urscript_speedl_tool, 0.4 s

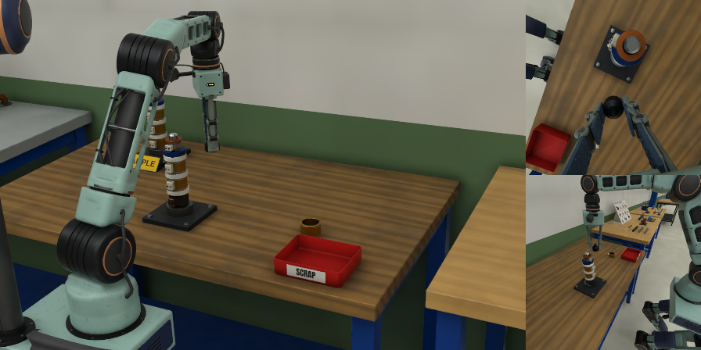R -150 603 1709, 0 100 0, -23 0 97, 33. Base. Camera 818, -2 38 93, 100 4 0

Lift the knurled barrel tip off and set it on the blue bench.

speedl(in_tool([-0.036, -0.019, 0.152, -0.01, 0.00, 0.73]), a=5)
rq_move(205)
set_base([0.000, 0.000, 0.000])
